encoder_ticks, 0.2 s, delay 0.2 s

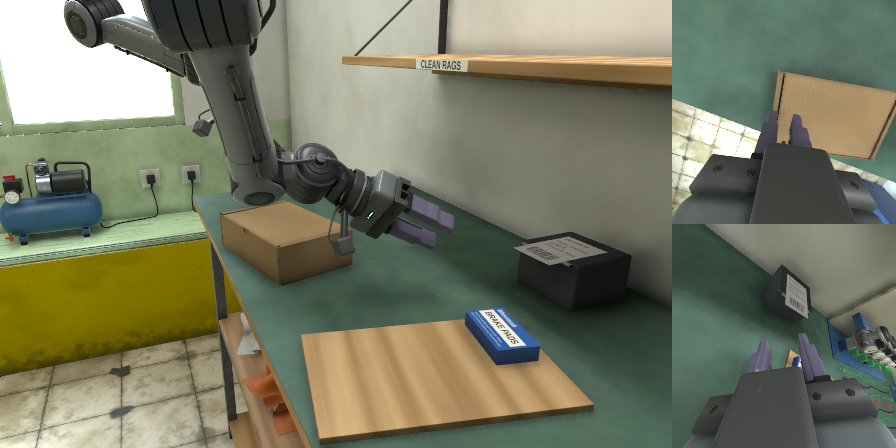R joints -8 24 -58 74 68 -24 -9, 363 -314 114, 77 -45 -45, 2 -69 73, 40. L joints 2 30 -62 105 -15 -73 81, 262 82 134, 21 0 -98, 1 -100 0, 20. Torso joints 704. Base. Camera -169 -836 378, 53 79 -32, 83 -56 -1
1959,2323,1393,2887,2822,1769,1951,40,2067,2389,1348,3242,1875,1216,2968,20,704,0,0,2048

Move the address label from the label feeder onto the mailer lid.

2022,2395,1315,2793,2774,1857,1861,40,2067,2389,1349,3243,1874,1216,2967,20,704,0,0,2048
